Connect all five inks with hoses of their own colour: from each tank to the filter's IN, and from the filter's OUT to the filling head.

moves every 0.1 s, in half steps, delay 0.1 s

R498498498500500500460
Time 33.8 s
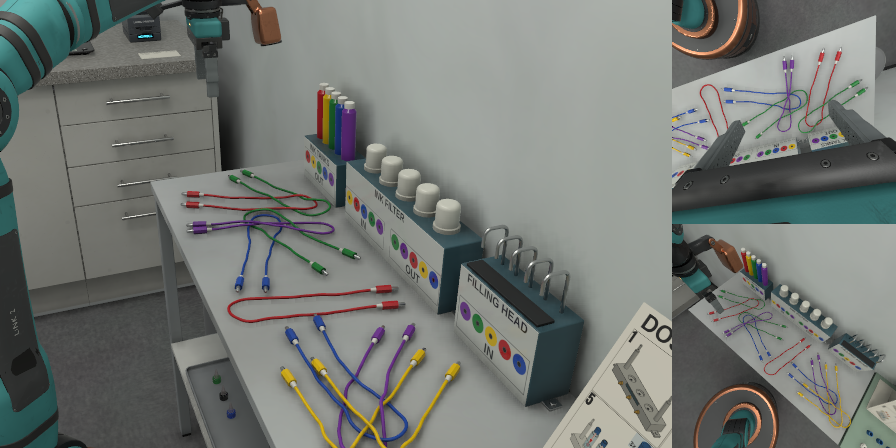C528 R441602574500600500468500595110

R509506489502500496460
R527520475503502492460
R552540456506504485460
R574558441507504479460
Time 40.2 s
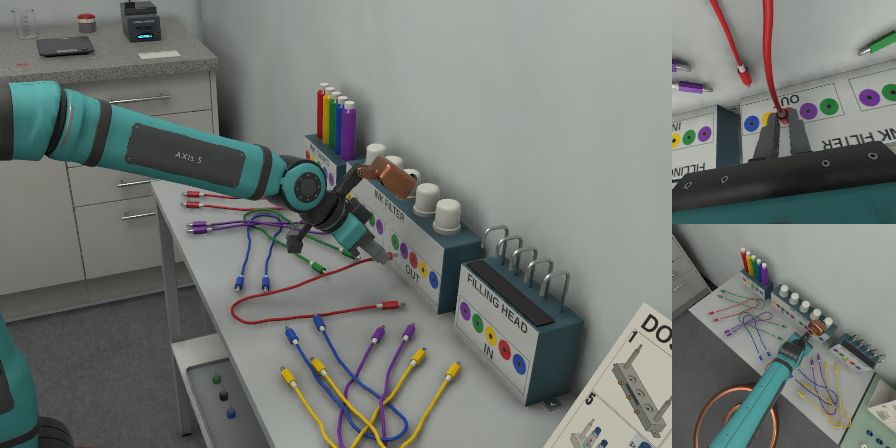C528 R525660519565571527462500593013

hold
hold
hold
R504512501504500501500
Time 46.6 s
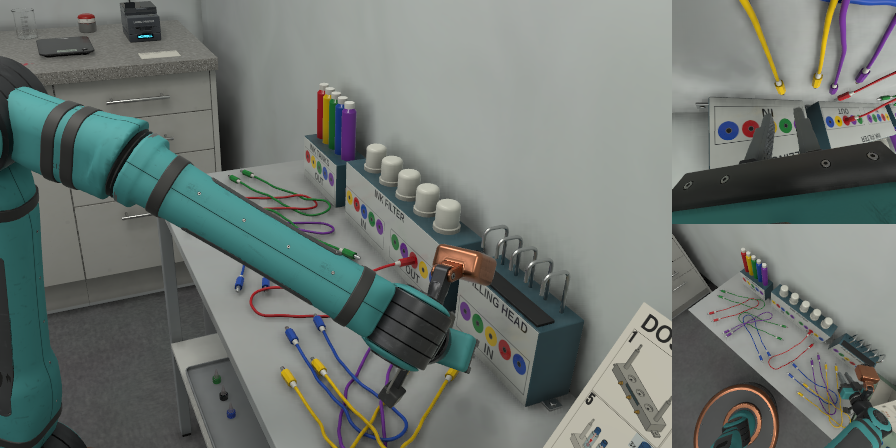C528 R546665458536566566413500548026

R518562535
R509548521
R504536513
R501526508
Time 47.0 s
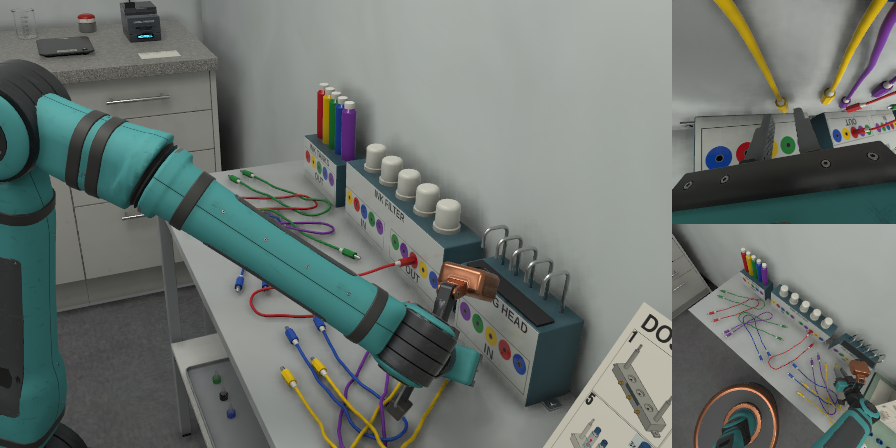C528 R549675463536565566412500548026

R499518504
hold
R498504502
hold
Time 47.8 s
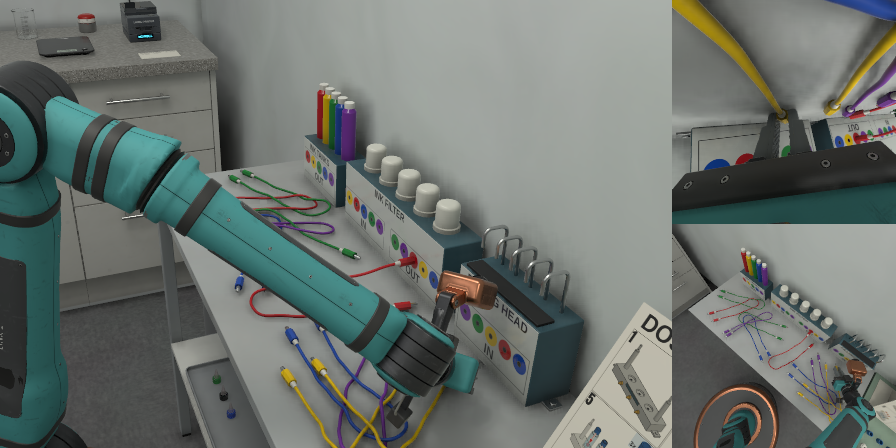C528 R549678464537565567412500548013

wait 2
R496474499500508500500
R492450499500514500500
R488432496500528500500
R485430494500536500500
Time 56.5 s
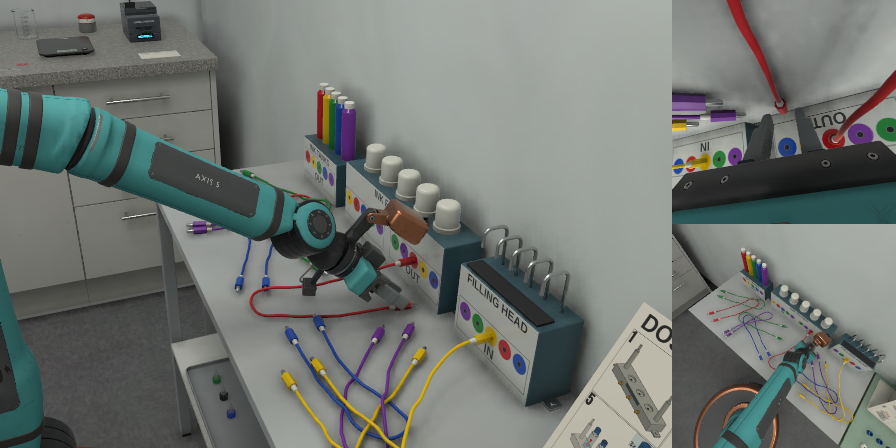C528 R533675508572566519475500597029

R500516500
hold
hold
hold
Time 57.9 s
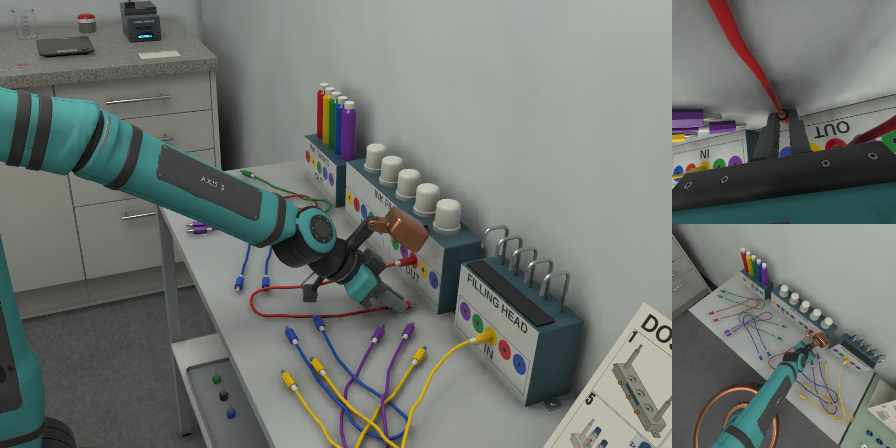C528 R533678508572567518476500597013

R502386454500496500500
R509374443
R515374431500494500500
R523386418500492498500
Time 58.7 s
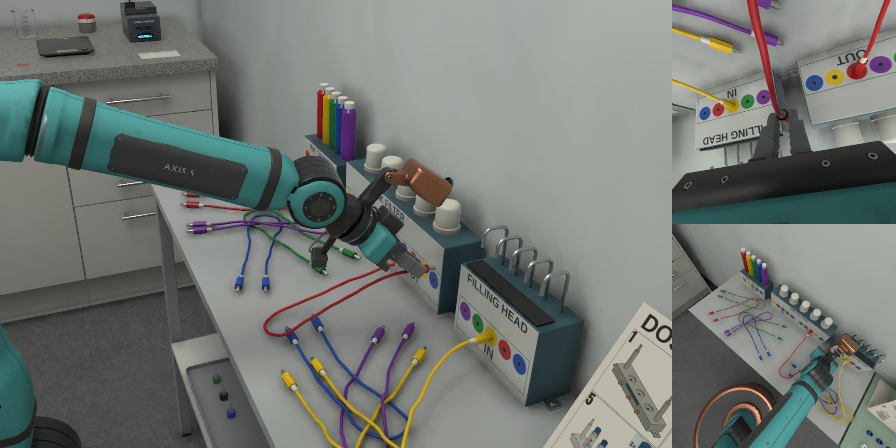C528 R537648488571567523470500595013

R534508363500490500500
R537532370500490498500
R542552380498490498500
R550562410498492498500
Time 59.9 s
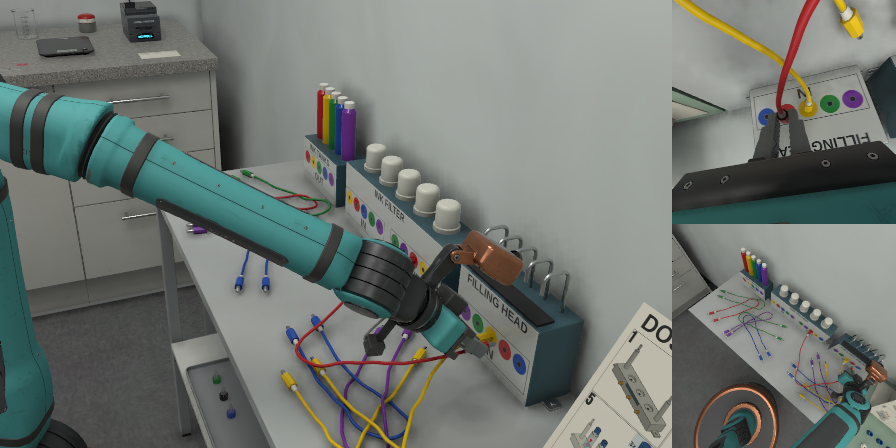C528 R556660456569567529461500592013

R503512504504498501500
R511524507508498503500
R517528508512498504500
R521522509513500506500
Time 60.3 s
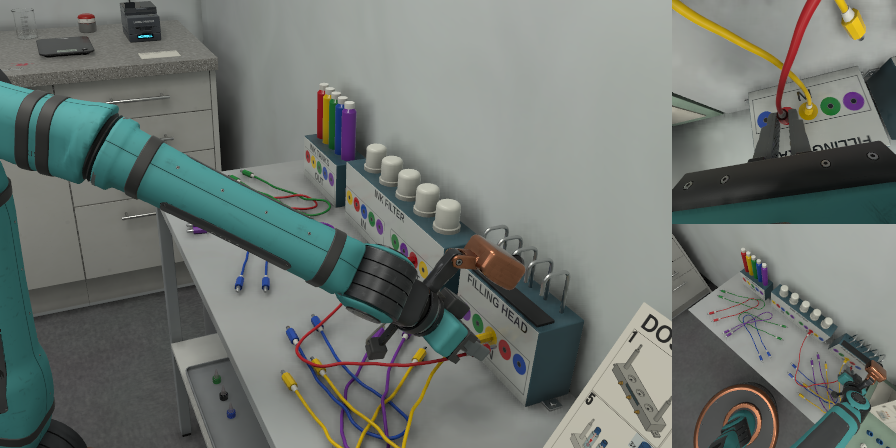C528 R557663456568566531460498592013

R519510510513500506500
R519504510513500506500
R521498511510500503500
R523498511
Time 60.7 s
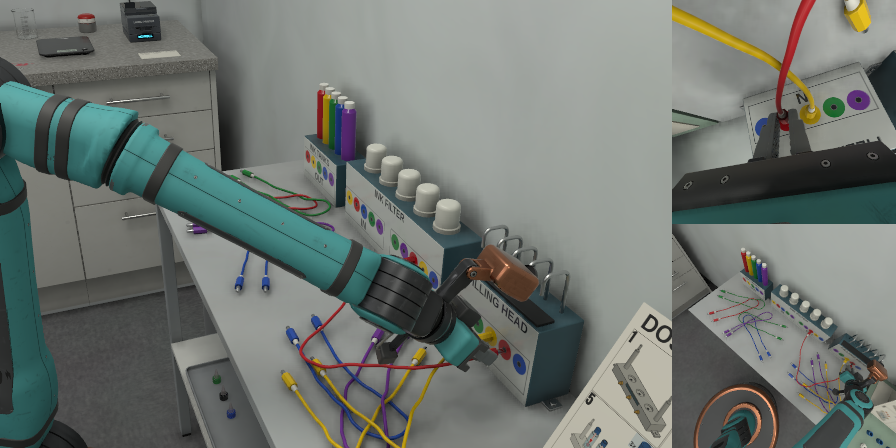C528 R560665458566566536460490591013

R525498513502500498500
R525500513497502494500
R523500511493500491500
R523500511491500491500
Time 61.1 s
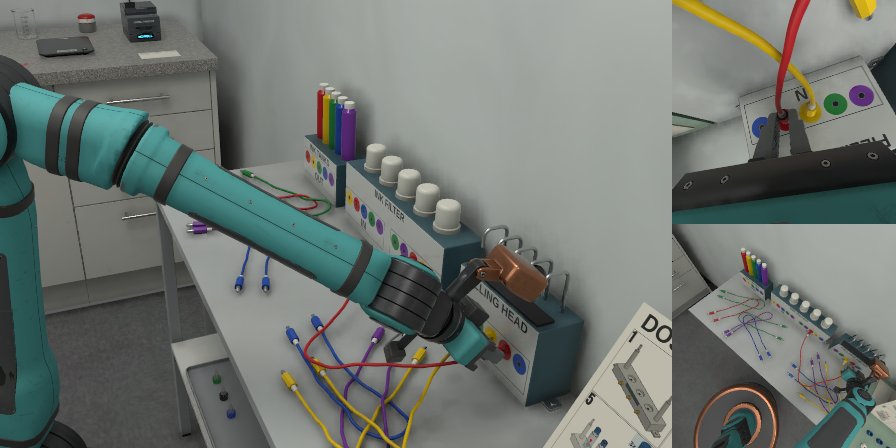C528 R563665459566566536460489591013

R521500509491500491500
R517500508491500491500
R519500509491500489500
R519500509491500489500
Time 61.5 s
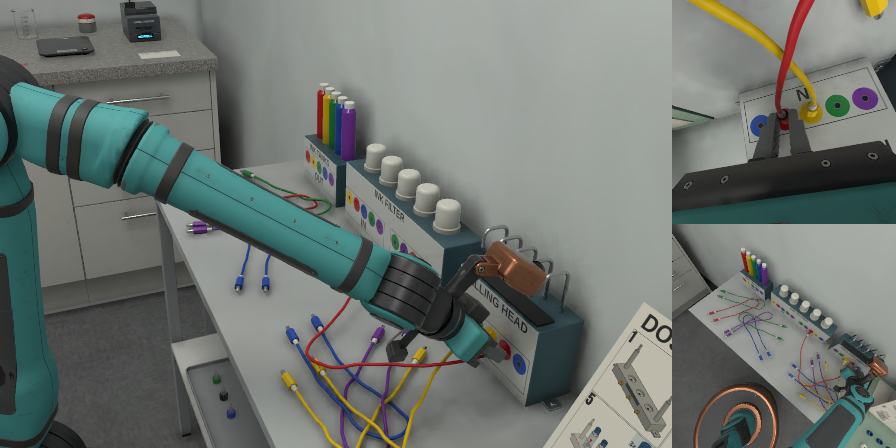C528 R563665459567566533460495592013

R519500509493502491500
hold
hold
hold
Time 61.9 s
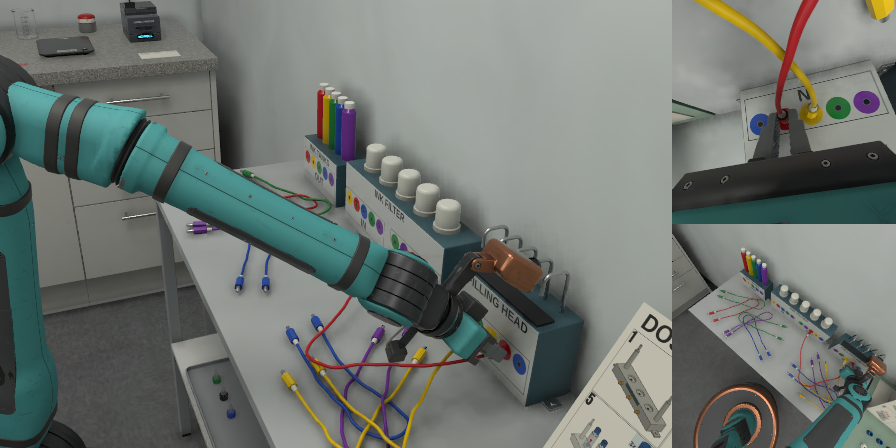C528 R564665459569566531460499592013

hold
R508500503500500498500
R498498500498500500500
R496498498
R496498499
hold
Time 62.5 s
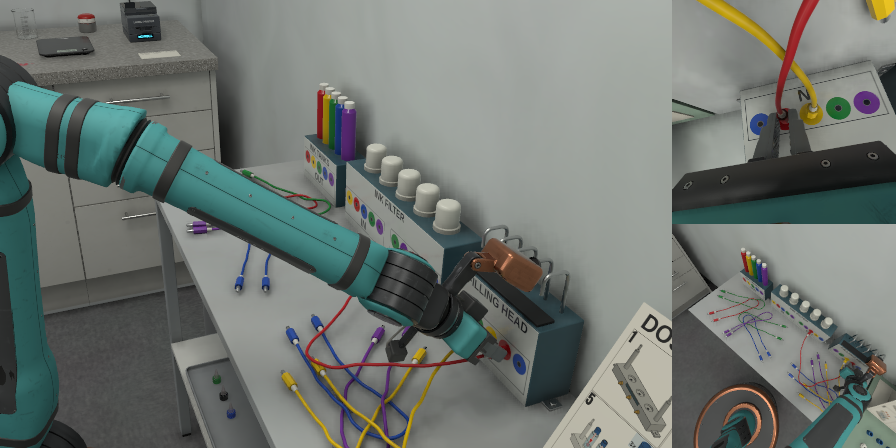C528 R564665459569566530460500592013

hold
hold
R496498499500502500513
hold
hold
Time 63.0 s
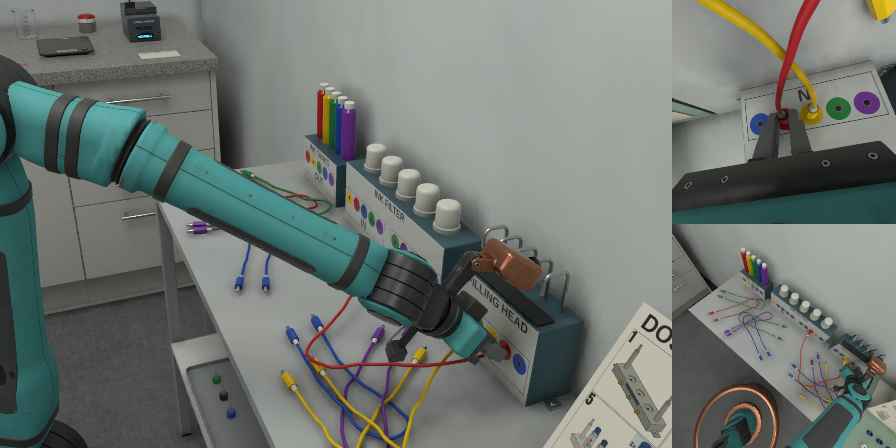C528 R563665459569566530460500592024

hold
R486476502500496500500
R461440503500490502500
R434420510500478502500
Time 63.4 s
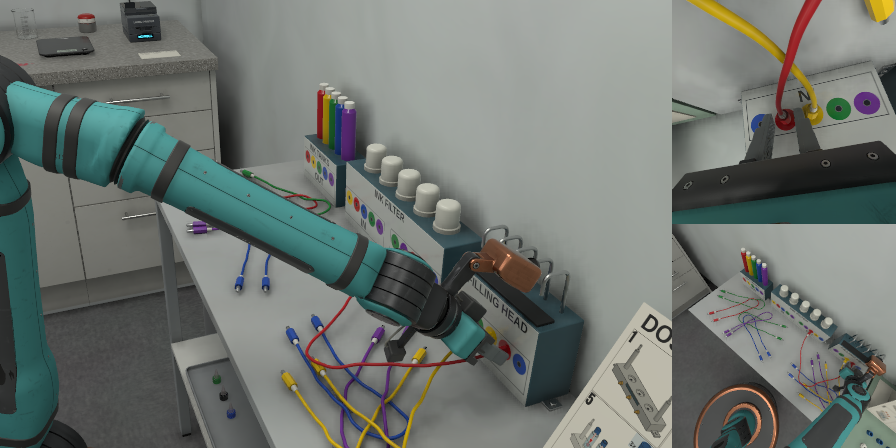C528 R563665459569566530460500592026

R413424521498466502500
R401448534498456502503
R400472544498450502500
R399486547500448502500
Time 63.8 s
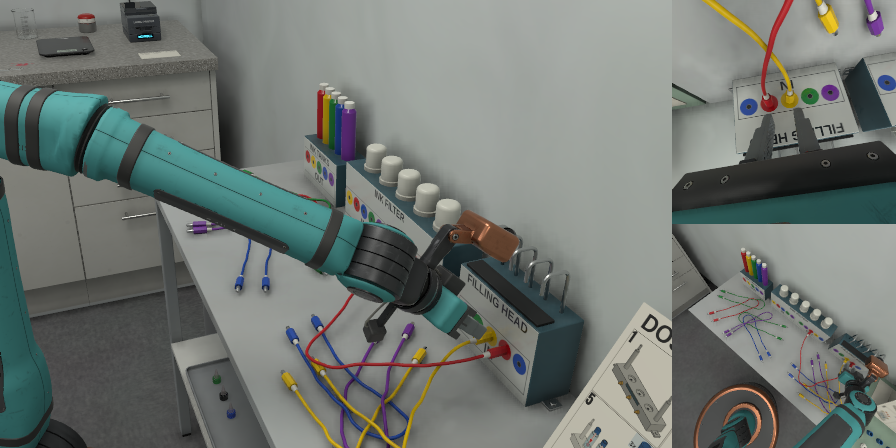C528 R552654462563567539447500585029

R399496549500446502500
R397508549500446502500
R397520549498446502500
R403532546498448502500
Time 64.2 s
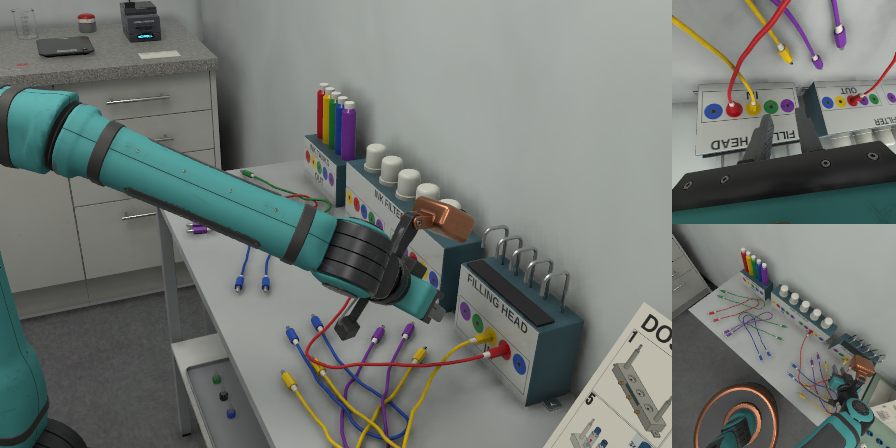C528 R537653469550568554426501568029

R412540543498452504500
R425538537500460502500
R440534529500468502500
R457524521500478502500
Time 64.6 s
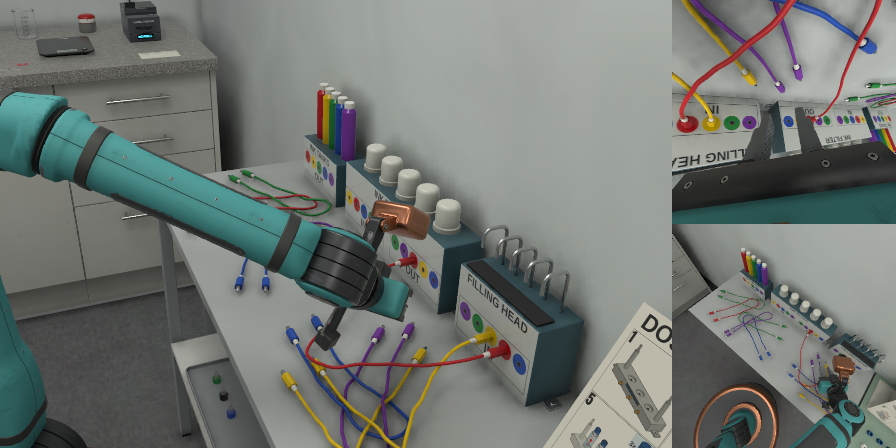C528 R523658475534569564412501547029

hold
hold
hold
R498498500500498500500
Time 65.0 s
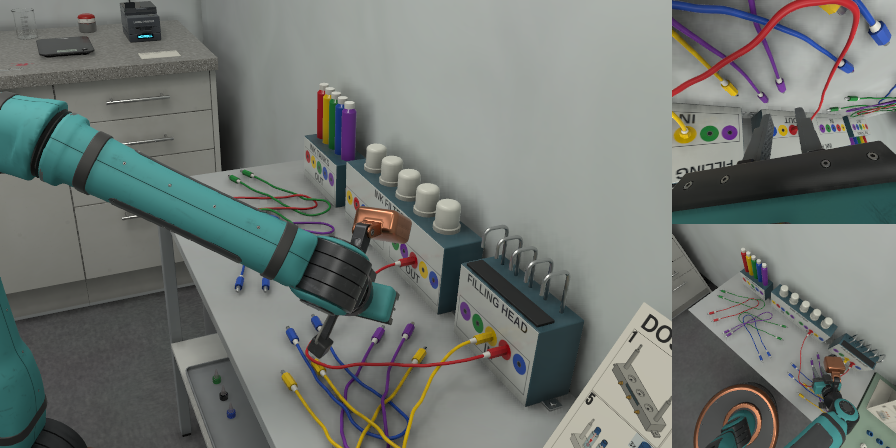C528 R518661478528569566408500538029

R498498500
hold
hold
R503510510
R507526521
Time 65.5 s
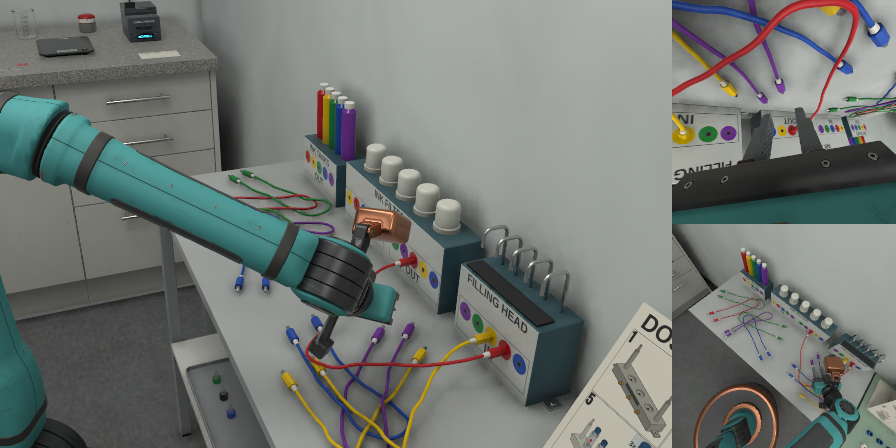C528 R518661478527569567407500537029

R513550536502502500500
R516564544
R515566540
R510556530502500498500
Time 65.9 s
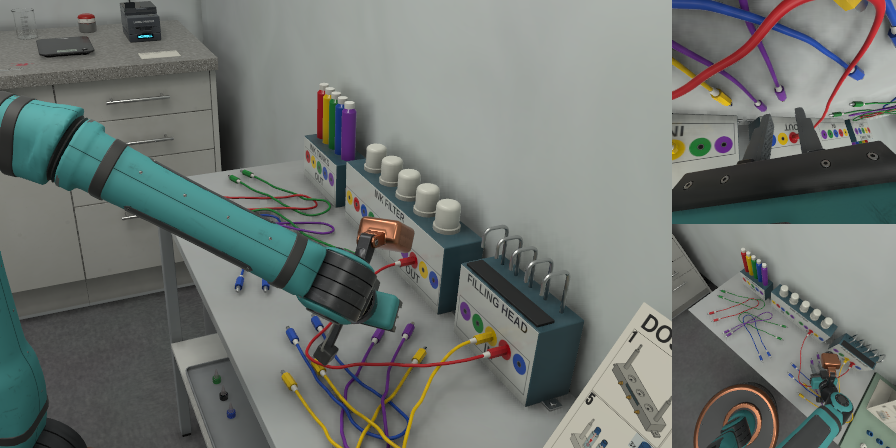C528 R520669483527569567407500538029

R504544517
R501532508
R499524504
R500516502
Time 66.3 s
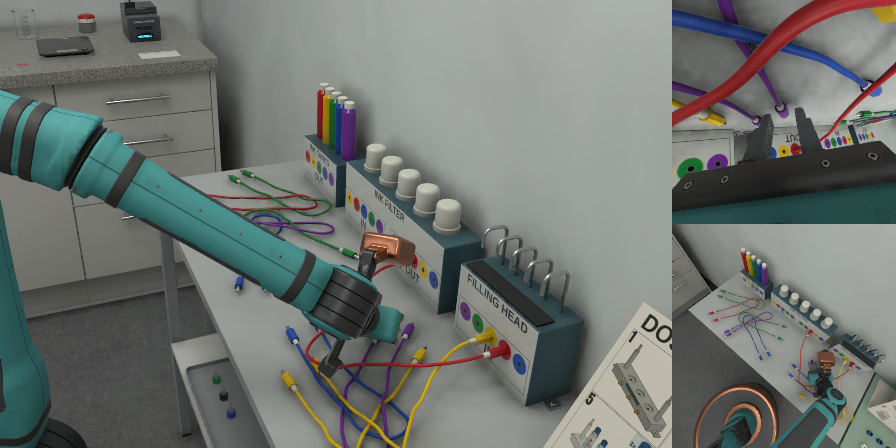C528 R521676486528568567407500538029

hold
hold
hold
R498498500500500500471
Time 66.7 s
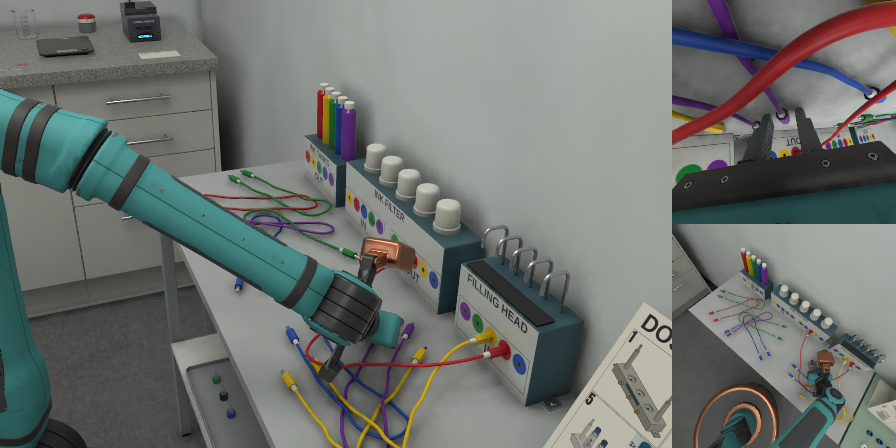C528 R521678486528568568407500538029

hold
hold
hold
hold
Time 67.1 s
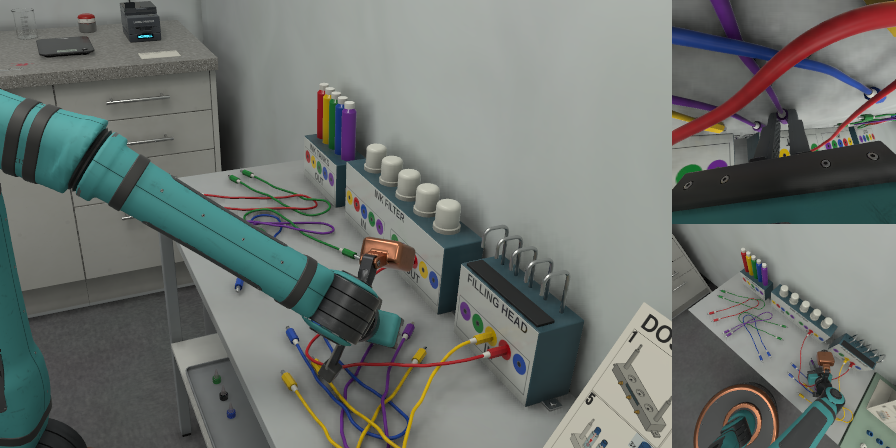C528 R521678486528568568407500538012

hold
R496456514500508500500
R495414526500514500500
R490378543498524500500
R487370557500532500500
R487376569500540498500
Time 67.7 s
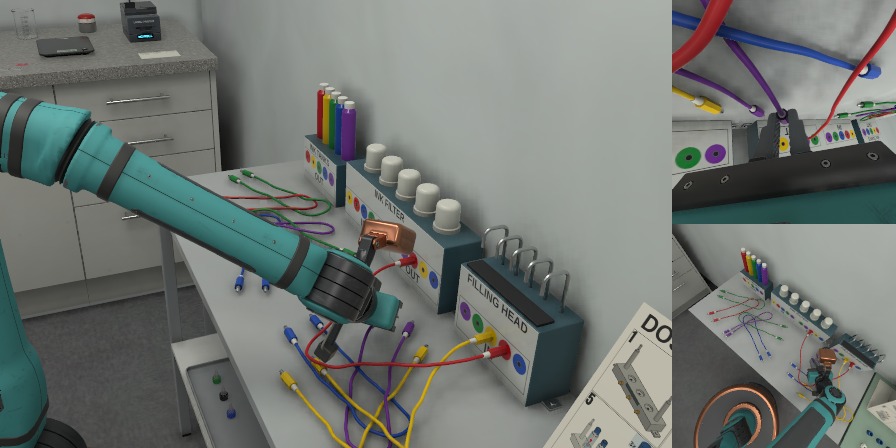C528 R521669489531569566410500543013

R484390579500544498500
R483418583500548498500
R483446585500550498500
R483478583502550498500
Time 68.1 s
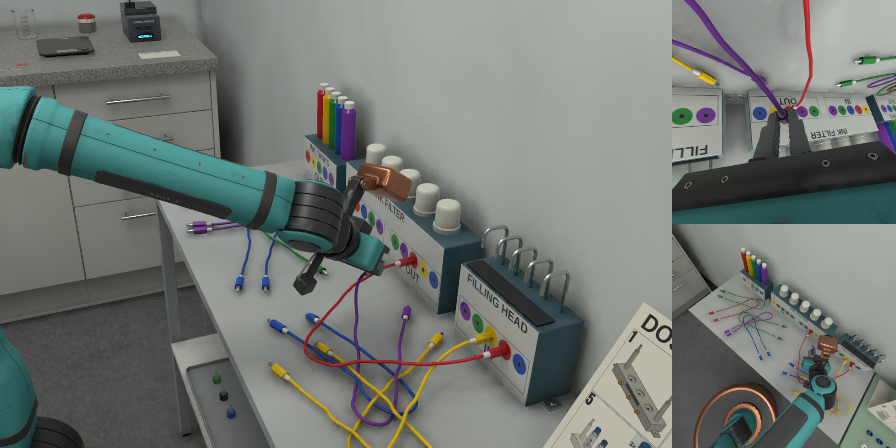C528 R519652500545569557421500562013

R486496581502546498500
R488510575502542498500
R493520570502538500500
R496526566502536500500
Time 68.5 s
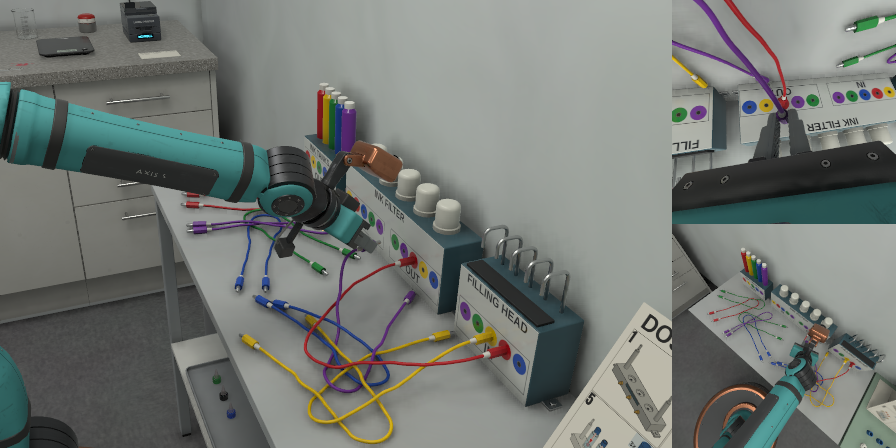C528 R517650513558569543439501580013

R506532563502532498500
R522536563502528498500
R537538557500520498500
R542536546500514500500
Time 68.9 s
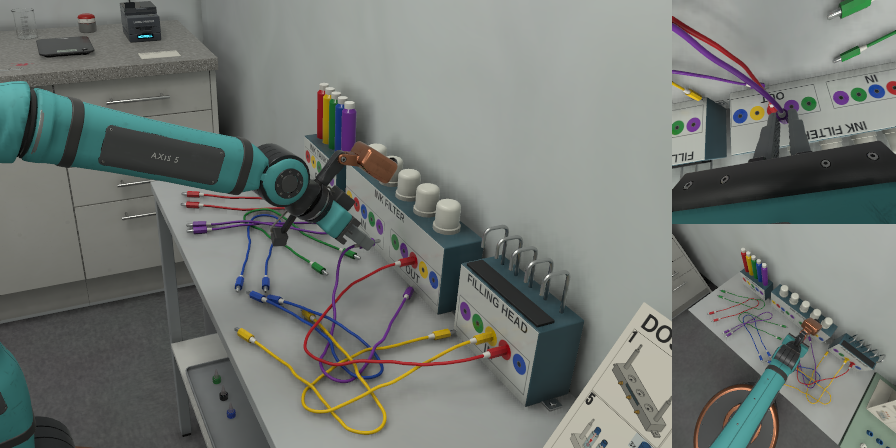C528 R518655523565569533455500589013

R535526529
R520514515
R509504505
hold
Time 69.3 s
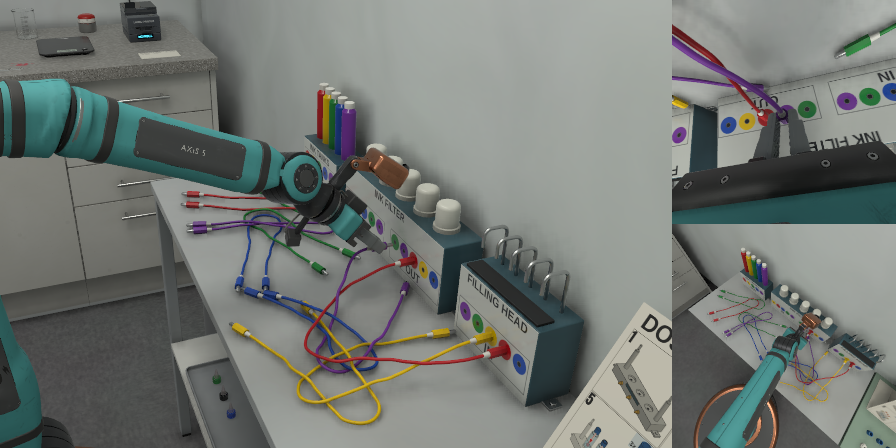C528 R523660529567569529460500592013

hold
hold
R500500498
R504512501504500501500
R512524504508502503500
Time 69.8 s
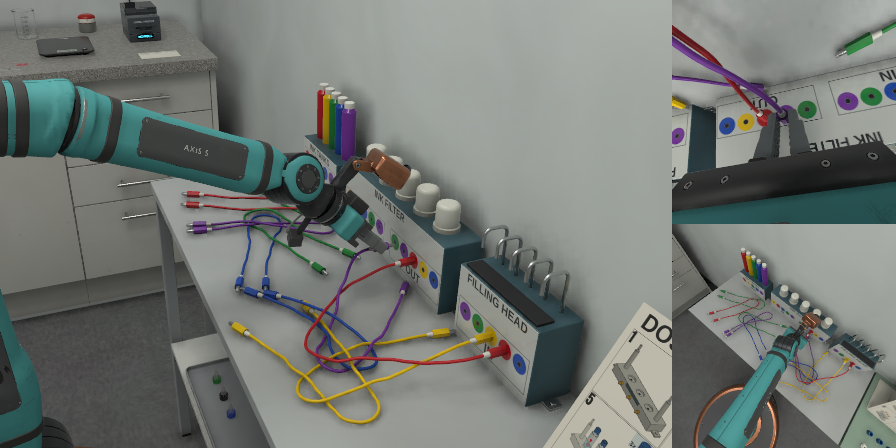C528 R524660529567569529460500592013

R515528506511502506500
R519522507513500506500
R519512507515500506500
R521502509513500506500
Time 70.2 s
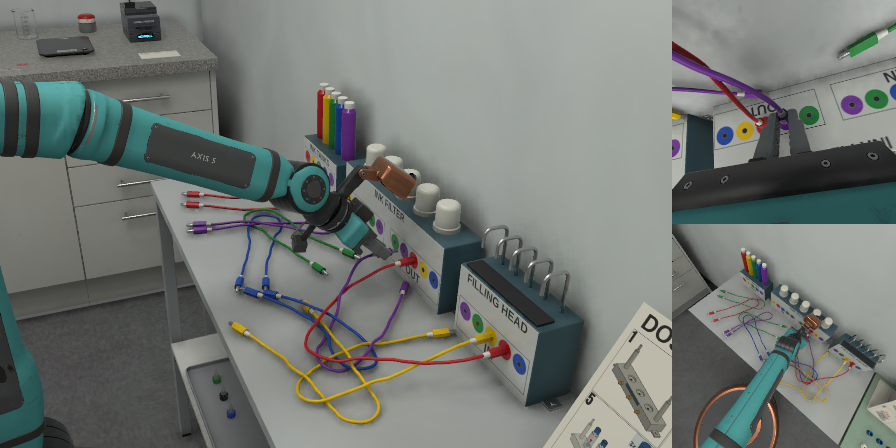C528 R526664530565569532461495592013

R523498509512500504500
R525498511
R525498509502500498500
R525498509497502494500
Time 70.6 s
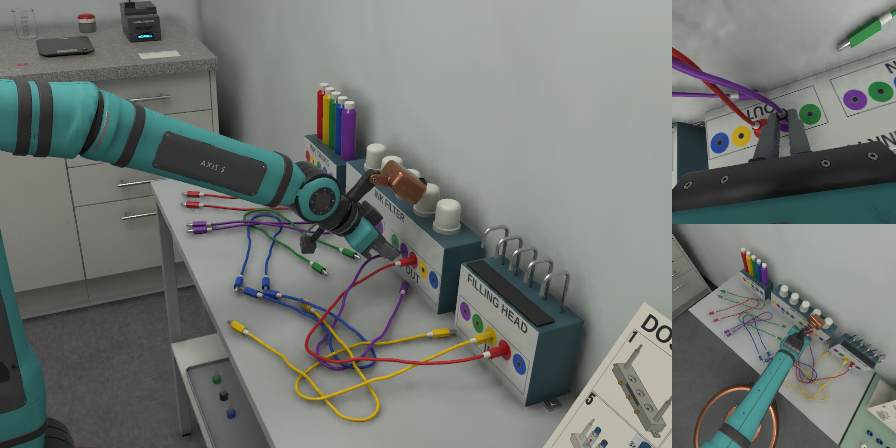C528 R530665531563568536460488591013

R525498511493502491500
R523500511491500491500
R523500511491500489500
R523500511491500489500
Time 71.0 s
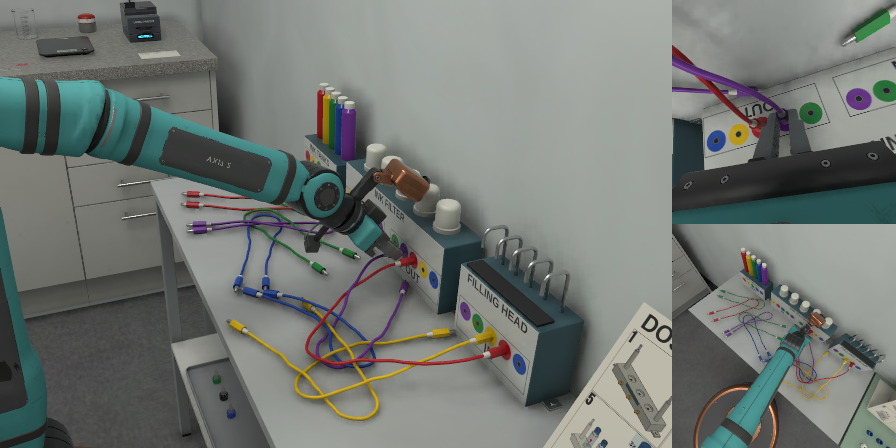C528 R531665532565569533461492592013

R523500509493500489500
R521500509493500491500
hold
hold
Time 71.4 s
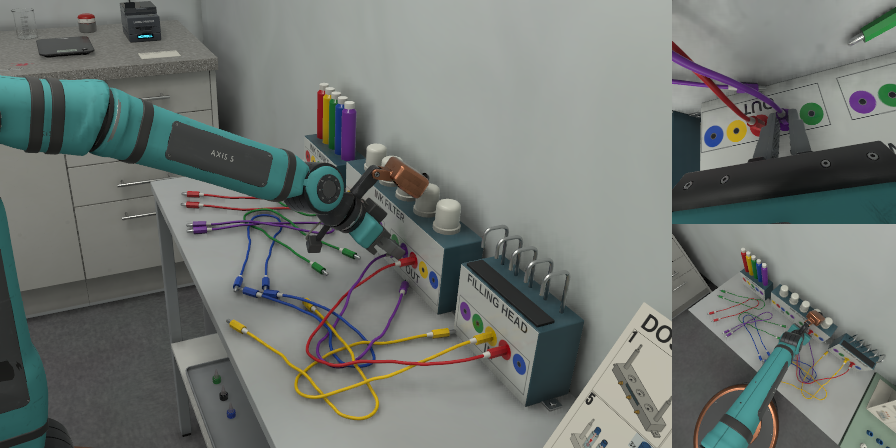C528 R532665532567568530461498592013

hold
hold
hold
R517500506508500497500
R517500508514500498500
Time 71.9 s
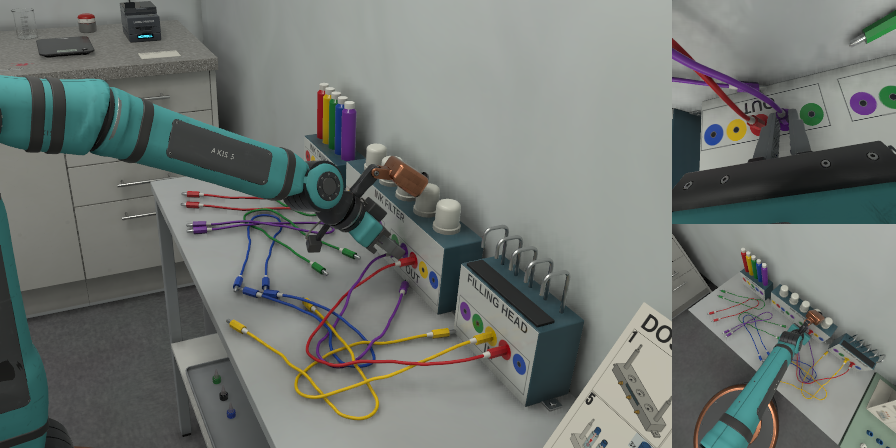C528 R532665532567568529461500592013

R517502508520500499500
R519502509522500499500
R517502508513500496500
R519502509501500492500
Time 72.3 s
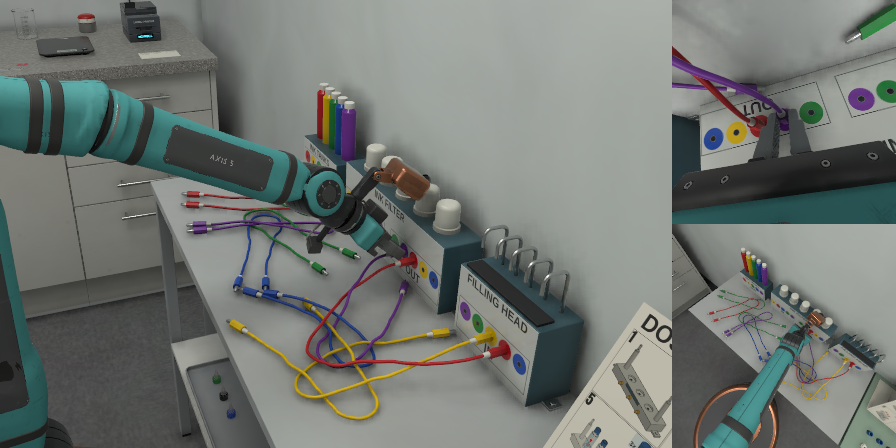C528 R532665532566567534460492592013

R517502508489500489500
R519502509486500486500
R519502509487500488500
hold
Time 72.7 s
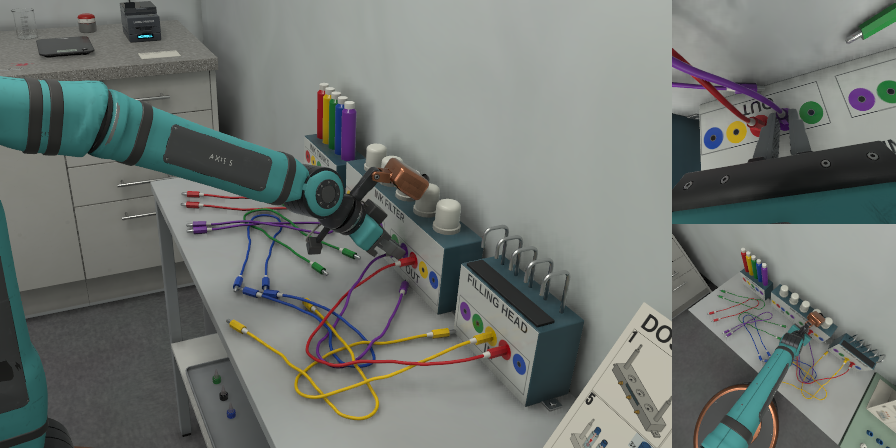C528 R532665532567567532461496592013

hold
hold
hold
hold
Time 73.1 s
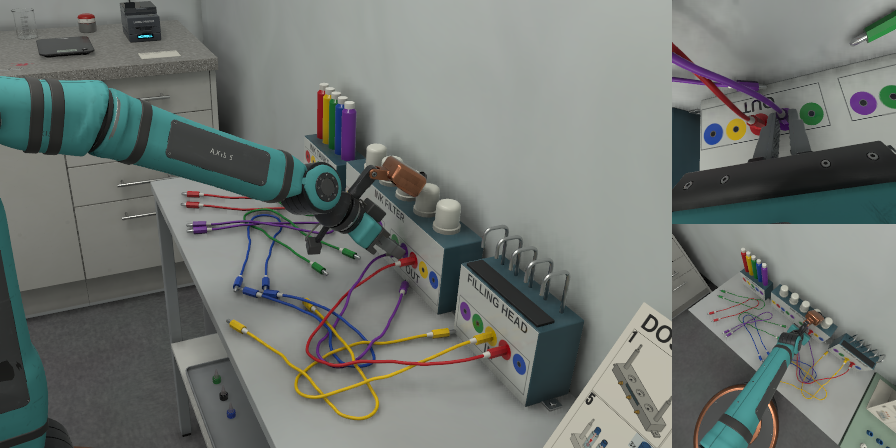C528 R532665532569567529461500592013

R508500501500500500500
R498498498498500504500
R496498498497500506500
hold
hold
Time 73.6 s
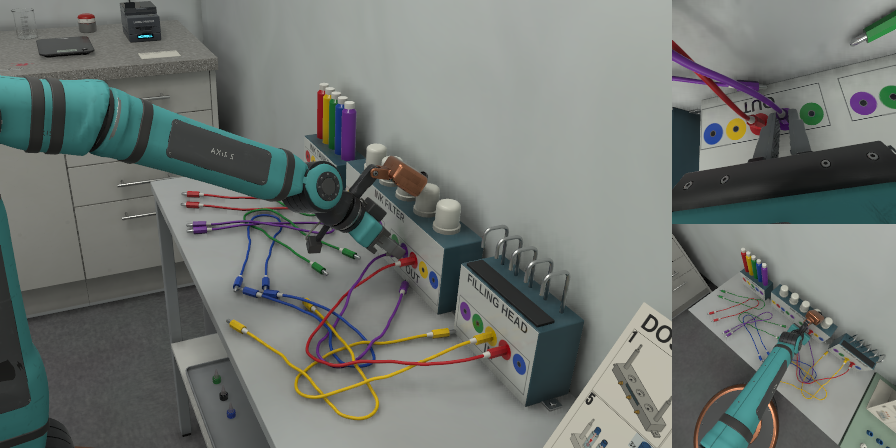C528 R532665532568568529461500592013

hold
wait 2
R496498499500500502513
hold
hold
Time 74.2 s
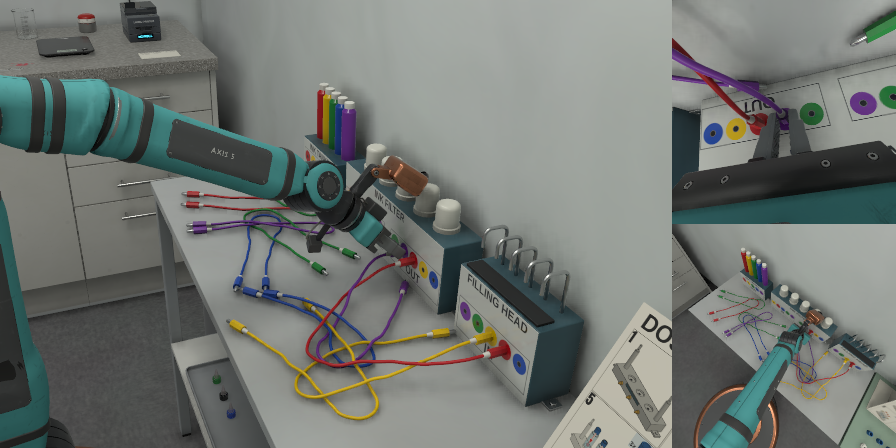C528 R532665532567568529460500592022

hold
R491478491500496500500
R479442475500490502500
R473422458500482502500
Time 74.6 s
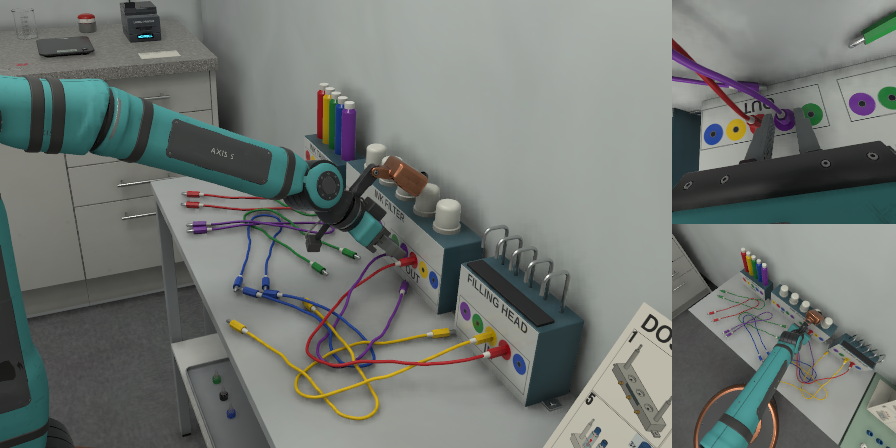C528 R532665532567569529460500592026

R475428446498474504500
R483452443498468504494
R490472440498462504500
R492482434498456504500
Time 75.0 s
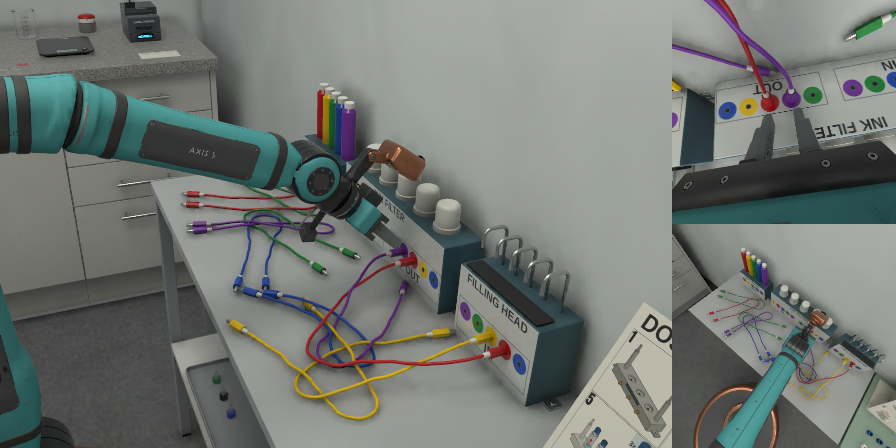C528 R528655525562570535450500587022

R493488429498452504500
R494494425498450504500
R496504425498448504500
R496514423496448503500
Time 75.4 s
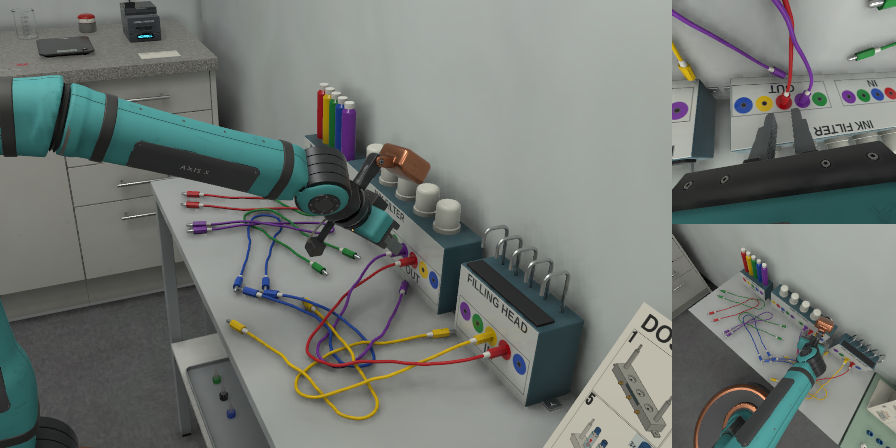C528 R527653515550572547431500573020

R495522427496450501500
R495526433496456501500
R495526445496464501500
R496524455496472501500
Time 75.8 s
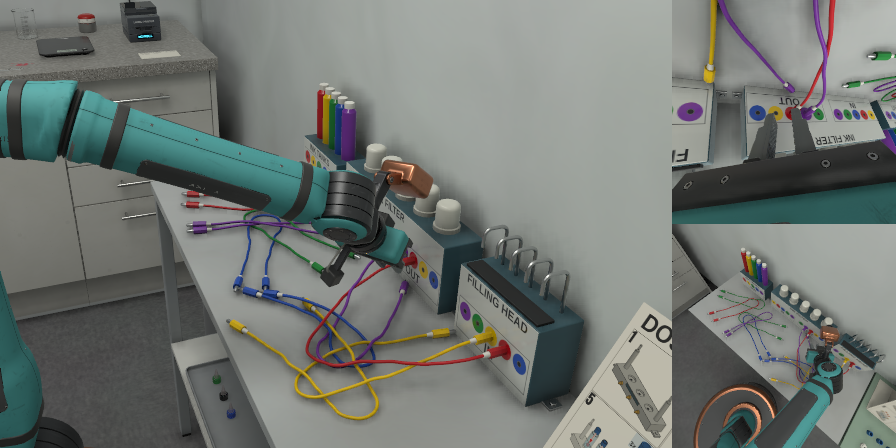C528 R527656503535574557415500552020

R496516469498480502500
hold
hold
hold
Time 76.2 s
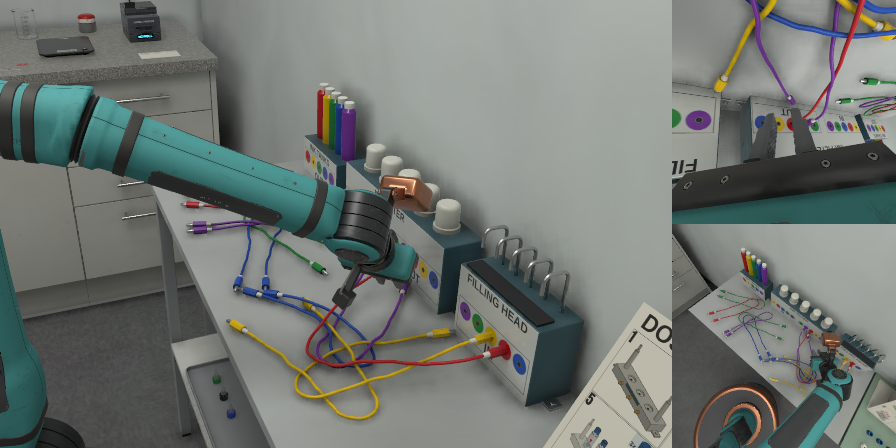C528 R527659497527575560409500541020

hold
R500502502
R504514513
R509534523500498500500
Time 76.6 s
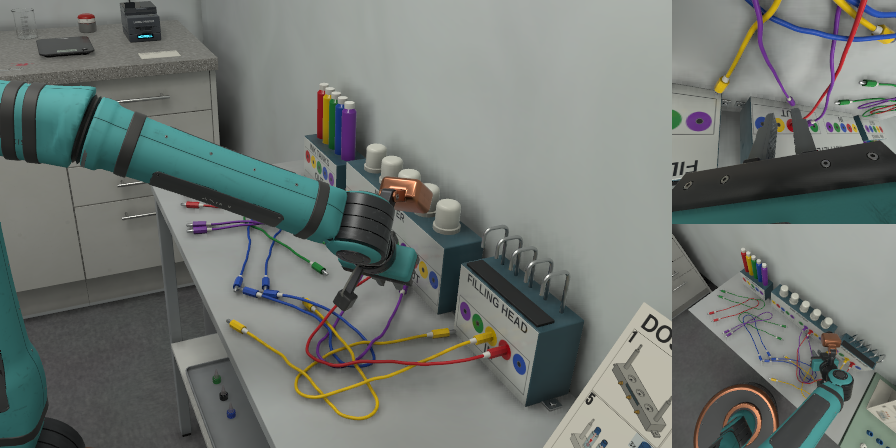C528 R527660497526575560408500540020

R515556538
R518572545
R515570540500498500500
R510562530
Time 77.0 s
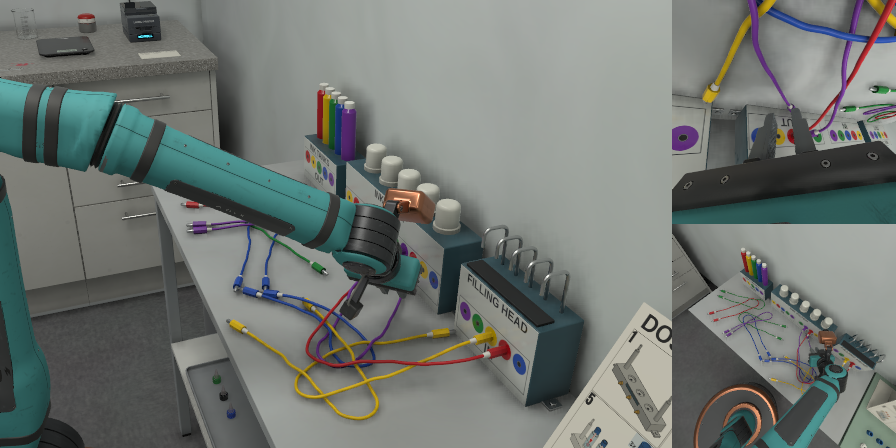C528 R529668503526575561408500539020

R504546517
R501534508
R499524504
R500516502
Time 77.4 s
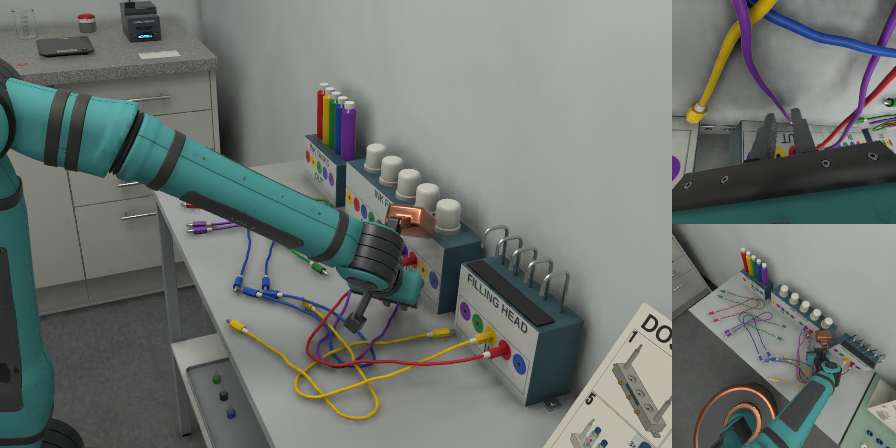C528 R530676506525575561408500539020

hold
hold
hold
R498498500500500500480
